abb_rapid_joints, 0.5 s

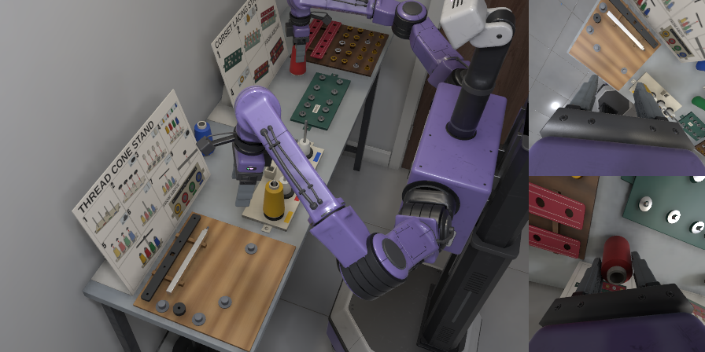R joints 108 52 72 62 -42 -112 15, 599 -434 78, 0 0 -100, -51 86 0, 51. L joints 162 59 51 96 63 138 6, 440 365 313, 15 9 -98, 50 -86 0, 64. Torso joints 585. Base. Camera 124 988 1131, 26 -61 -75, -92 -39 0
T_ROB_R: MoveAbsJ [107.6,51.7,71.6,61.9,-42.0,-111.6,14.6], vmax, fine, tool0;
T_ROB_R: g_MoveTo 50.8;
T_ROB_L: MoveAbsJ [162.0,59.5,50.9,96.1,63.2,138.0,6.1], vmax, fine, tool0;
T_ROB_L: g_MoveTo 64.4;
Set_torso [585.0];
Set_base [0.0,0.0,0.0];

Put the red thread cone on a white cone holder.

T_ROB_R: MoveAbsJ [109.3,51.3,71.7,62.2,-40.4,-113.9,15.6], vmax, fine, tool0;
T_ROB_R: g_MoveTo 42.4;
T_ROB_L: MoveAbsJ [162.1,59.6,50.9,96.2,63.1,137.9,6.1], vmax, fine, tool0;
